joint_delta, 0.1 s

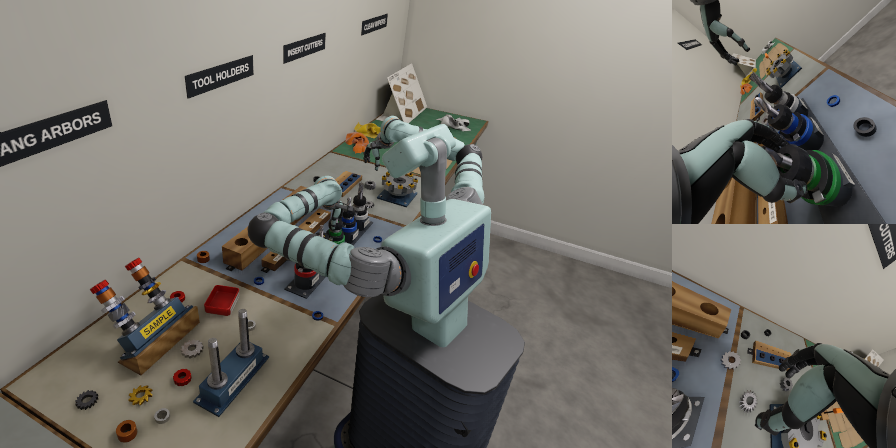R joints 72 85 -39 107 101 -105 93, 554 -363 235, 0 0 -100, 93 -36 0, 58, tips 13 4 104, 20 74 106, 5 74 105. L joints 96 38 -72 105 91 -68 50, 470 -77 130, 0 1 -100, -47 88 1, 42, tips 12 -13 104, 20 -68 105, 5 -68 105. Torso joints 183. Base. Camera -407 944 1002, 55 -64 -55, -73 -68 6

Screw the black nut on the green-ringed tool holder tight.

R498500500501498502500499t499500500i500500500m500500501 L452475565408696481111485t502480496i499511498m500511497 T501 B500500500
